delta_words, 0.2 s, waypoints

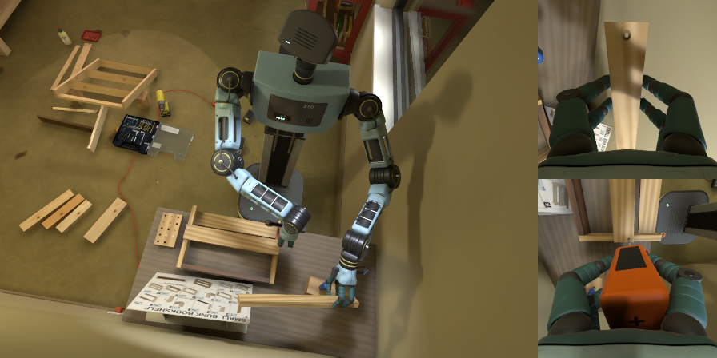R 158 1162 283, -4 100 1, 15 -1 99, 35, tips 19 -21 128, 19 30 131, -19 0 122, -19 -12 127. L 323 1112 47, -17 61 -77, 19 -75 -63, 30, tips 19 22 130, 19 -25 130, -19 -25 131, -19 22 130. Base. Camera 1441, 7 91 40, 100 -8 0

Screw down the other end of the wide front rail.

R down 6 tipaway 0 close 15t500537478i500441454m500473475r500541463 L left 1 tipaway 0 close 14t499461478i500556448m500555446r500448453 B500500499
